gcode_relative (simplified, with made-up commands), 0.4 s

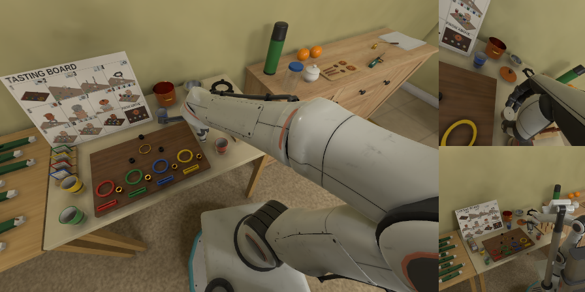R 465 133 70, 0 -1 -100, 99 -14 0, 30, tips 21 36 177, 34 89 178, 9 86 178, -14 60 80, -31 59 72. Base. Camera 11 144 614, 57 -10 -82, -17 -99 0

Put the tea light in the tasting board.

G91 G1 X-0.1 Y90.1 Z11.6 A-0.2 B-0.2 C14.7 S14.9
M100 (thumb) 0.1 2.2 -0.1
M100 (index) 0.1 -1.2 -0.1
M100 (middle) 0.1 -1.7 -0.8
